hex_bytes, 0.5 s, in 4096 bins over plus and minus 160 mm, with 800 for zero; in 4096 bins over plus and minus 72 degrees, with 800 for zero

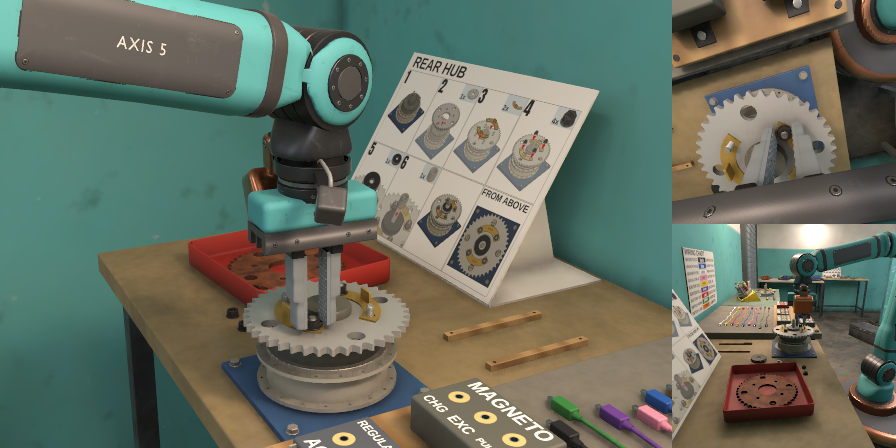R -20 335 726, 0 100 0, -91 0 -42, 18. Base. Camera 438, 0 32 95, 100 0 0

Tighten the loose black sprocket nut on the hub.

7F77FD8037FD800A27FF2800800800
